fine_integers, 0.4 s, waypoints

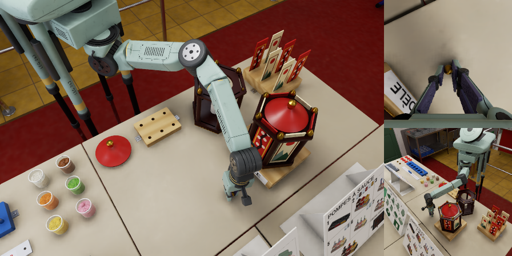R 863 -75 21, 0 0 -100, -62 -79 0, 17. Base. Camera 929 -416 902, -32 44 -84, 79 61 2
86320,-7539,2081,29681,-10251,36,1707,0,0,0

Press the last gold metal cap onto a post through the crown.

86259,-7459,3780,29682,-10248,32,0,1,-5,-1
